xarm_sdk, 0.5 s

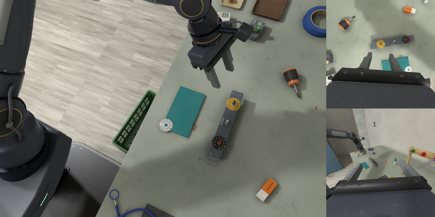R 383 -38 337, 48 86 -15, 88 -48 3, 110. L 468 543 146, 42 -8 -90, -20 -98 -1, 50. Camera 516 232 677, -25 29 -93, 88 46 -9
right.set_servo_cartesian([383.1, -37.6, 337.3, 168.2, -81.1, 73.0])
right.set_gripper_position(850)
left.set_servo_cartesian([467.9, 543.5, 145.8, -179.7, -25.4, -11.9])
left.set_gripper_position(387)

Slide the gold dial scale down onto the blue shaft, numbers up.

finish()
